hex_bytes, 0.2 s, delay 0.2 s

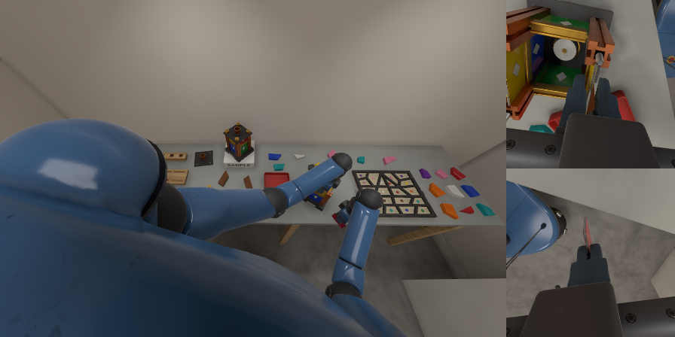R 392 756 233, 0 100 0, 89 0 46, 2. L 331 741 376, -1 100 0, -58 -1 -81, 14. Base. Camera 891, 0 83 56, 100 0 0

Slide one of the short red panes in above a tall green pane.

80B8097F880180181CFFF7F48076C6800800800DA1800800800
